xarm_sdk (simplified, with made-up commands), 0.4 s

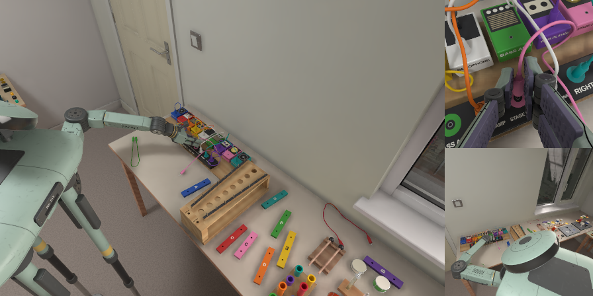R 703 -434 76, 30 -68 -67, -92 -40 0, 11. Base. Camera -392 -653 1108, 71 5 -70, 7 -100 -1
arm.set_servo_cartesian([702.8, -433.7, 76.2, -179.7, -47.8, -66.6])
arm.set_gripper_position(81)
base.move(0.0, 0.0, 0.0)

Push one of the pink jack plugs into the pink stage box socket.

arm.set_servo_cartesian([698.9, -423.2, 70.4, -179.9, -43.2, -66.2])
arm.set_gripper_position(45)
base.move(-0.1, 0.0, 0.0)
